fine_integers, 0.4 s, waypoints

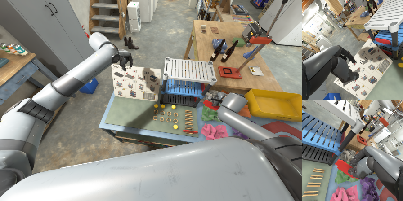R 373 -468 272, 1 -1 -100, 75 -66 2, 0, tips 17 38 123, 24 54 124, 6 54 124, -13 42 57. L 651 49 413, 2 0 -100, -80 60 -1, 19, tips 17 -22 124, 26 -71 125, 6 -44 75, -13 -40 66. Base. Head -10 59. Camera 117 -11 857, 51 -9 -86, -17 -99 0
37254,-46806,27165,28486,12900,126,0,1665,3849,12271,2409,5373,12440,560,5366,12384,-1349,4221,5675,65110,4890,41270,-13915,27994,-89,1892,1705,-2175,12387,2568,-7078,12500,560,-4357,7470,-1312,-4029,6639,0,0,0,-1688,10277

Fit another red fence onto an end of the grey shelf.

42688,-55084,38590,30078,8228,79,0,1877,5483,11637,2309,4377,12038,560,4604,12010,-1326,4142,5720,65118,4893,41243,-13916,27994,-82,1942,1714,-2151,12389,2583,-7056,12517,560,-4359,7482,-1327,-4072,6617,5,0,5,-1660,10262
